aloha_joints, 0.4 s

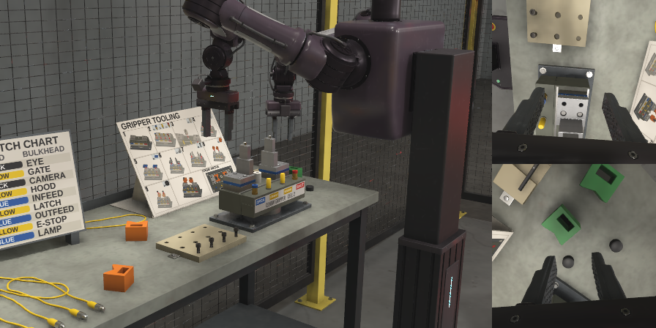R joints 105 42 -122 82 -70 14 -6, 551 -290 161, 0 0 -100, -70 -71 0, 38. L joints 125 39 -121 113 -72 21 70, 446 172 260, 0 0 -100, 100 -1 0, 64. Torso joints 843. Base. Camera -726 1569 657, 59 -77 -25, -79 -61 1
[2.189, 0.677, -2.119, 1.979, -1.261, 0.372, 1.224, 0.58, 1.839, 0.733, -2.126, 1.430, -1.224, 0.247, -0.104, 0.35, 0.843, 0.000, 0.000, 0.000]

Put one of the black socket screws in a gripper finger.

[2.121, 0.786, -2.166, 2.136, -1.214, 0.216, 1.270, 0.25, 1.839, 0.733, -2.126, 1.431, -1.225, 0.247, -0.103, 0.35, 0.843, 0.000, 0.000, 0.000]
